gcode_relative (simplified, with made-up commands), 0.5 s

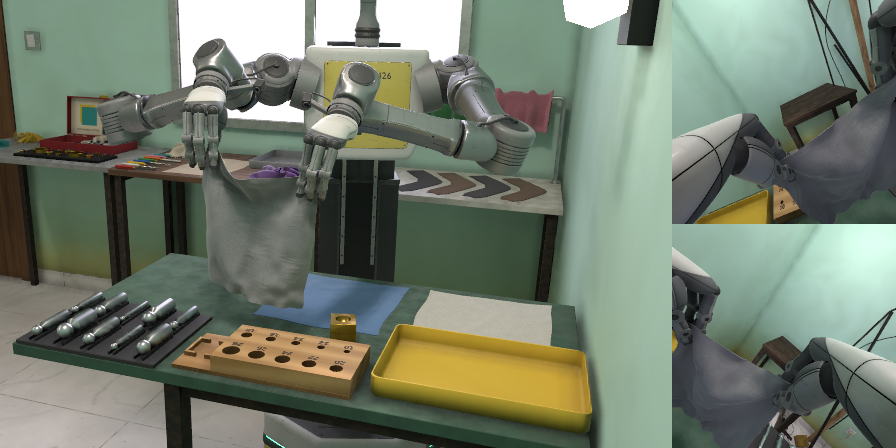R 643 -313 1085, 31 -2 -95, 95 -7 31, 0, tips 17 43 135, 26 55 136, 6 51 135, -11 51 132. L 692 -138 1047, 20 -24 -95, -94 21 -26, 0, tips 17 -44 136, 25 -54 136, 6 -52 136, -11 -51 132. Base. Camera 1780 -116 1303, -96 3 -28, 2 100 2

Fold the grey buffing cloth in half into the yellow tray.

T1 G91 G1 X3.6 Y2.6 Z-8.0 A0.1 B0.2 C-7.2 S0.0
T2 G91 G1 X10.3 Y5.5 Z20.3 A7.5 B-4.3 C1.7 S0.0
T2 M100 (thumb) -1.0 0.8 0.0
